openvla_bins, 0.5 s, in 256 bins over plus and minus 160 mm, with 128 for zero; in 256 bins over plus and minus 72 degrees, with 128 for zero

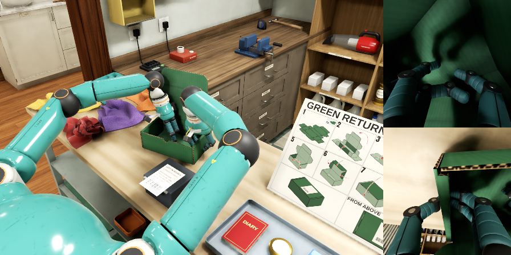R 39 70 1101, 16 69 70, -88 -23 42, 3, tips 0 -10 143, 12 11 144, -12 11 145. L -66 37 1175, 28 85 44, -38 -32 87, 4, tips 0 22 138, 12 -21 147, -12 22 97. Base. Camera 1555, -2 -83 -55

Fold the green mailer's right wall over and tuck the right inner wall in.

149 136 120 128 128 128 0 128 128 128 128 128 128 128 128 128 148 136 121 128 128 128 18 128 128 128 128 125 127 128 128 128 128 128 128
